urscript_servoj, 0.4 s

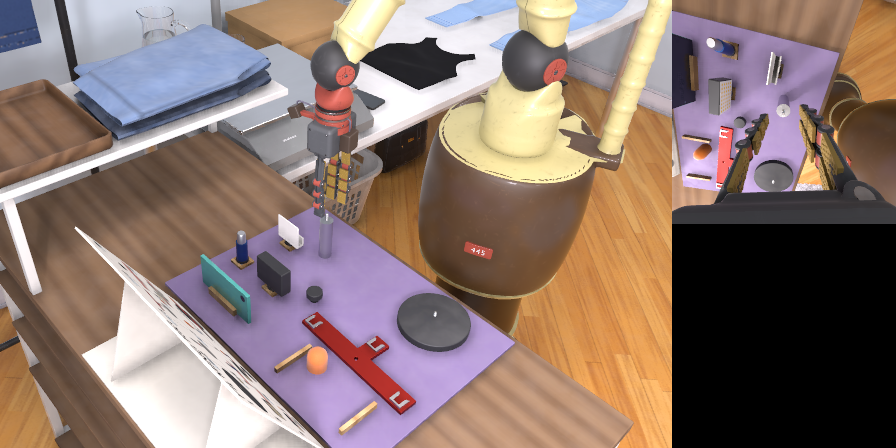R joints 39 3 33 109 1 35 -122, 386 -279 970, 0 1 -100, -99 13 0, 50. Torso joints 255. Camera 1341 134 1741, -72 -30 -62, -42 91 5
servoj([0.6720, 0.0594, 0.5761, 1.8989, 0.0155, 0.6063, -2.1249])
rq_move(157)
set_torso([0.255])

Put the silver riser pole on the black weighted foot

servoj([0.6718, 0.1175, 0.6189, 1.8801, 0.0175, 0.5248, -2.1272])
